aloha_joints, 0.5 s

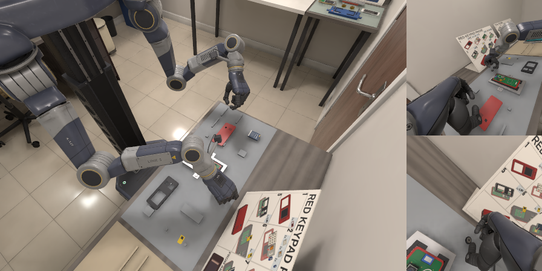R joints 9 39 -53 73 4 -71 41, 588 -48 21, 0 -6 -100, 100 2 0, 12, tips 18 28 106, 18 65 107, 7 44 74, -9 40 66, -21 39 59. L joints 39 18 -7 104 55 -103 -31, 433 232 129, -4 -41 -91, -87 46 -17, 6, tips 18 -32 106, 18 -62 108, 6 -43 74, -10 -40 66, -21 -39 59. Torso joints 614. Base. Camera 685 -276 736, -34 45 -82, 81 58 -2
[0.675, 0.310, -0.127, 1.812, 0.964, -1.797, -0.545, 0.06, 0.018, -0.032, 0.106, 0.018, -0.062, 0.108, 0.006, -0.043, 0.074, -0.010, -0.040, 0.066, -0.021, -0.039, 0.059, 0.159, 0.685, -0.920, 1.267, 0.070, -1.240, 0.719, 0.12, 0.018, 0.028, 0.106, 0.018, 0.065, 0.107, 0.007, 0.044, 0.074, -0.009, 0.040, 0.066, -0.021, 0.039, 0.059, 0.614, 0.000, 0.000, 0.000]

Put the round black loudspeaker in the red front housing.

[0.806, 0.261, 0.008, 1.835, 1.024, -1.820, -0.492, 0.06, 0.018, -0.032, 0.106, 0.018, -0.062, 0.107, 0.006, -0.043, 0.075, -0.010, -0.040, 0.066, -0.021, -0.039, 0.059, 0.148, 0.689, -0.922, 1.253, 0.059, -1.241, 0.731, 0.12, 0.018, 0.028, 0.106, 0.018, 0.065, 0.107, 0.007, 0.044, 0.073, -0.009, 0.040, 0.066, -0.021, 0.039, 0.059, 0.614, 0.000, 0.000, 0.000]
